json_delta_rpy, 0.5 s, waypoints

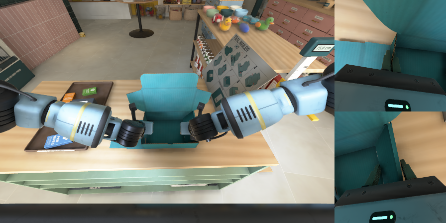R 509 -107 31, 50 2 -87, 1 -100 -1, 55. L 540 110 32, 68 -5 -74, -7 -100 0, 2. Base. Head 0 50. Camera 196 0 539, 64 0 -77, 0 -100 0

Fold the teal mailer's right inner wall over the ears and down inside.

{"right": {"position": {"x": 1.5, "y": -11.6, "z": -3.4}, "rotation": {"roll": -0.3, "pitch": 0.1, "yaw": -0.3}, "grip": 0.08}, "left": {"position": {"x": 1.2, "y": 1.4, "z": -8.3}, "rotation": {"roll": 0.5, "pitch": -3.0, "yaw": 0.5}, "grip": 0.00}, "base": {"forward": 0.0, "left": -0.1, "turn_left": 0.0}, "head": {"pan": 0.1, "tilt": 0.0}}
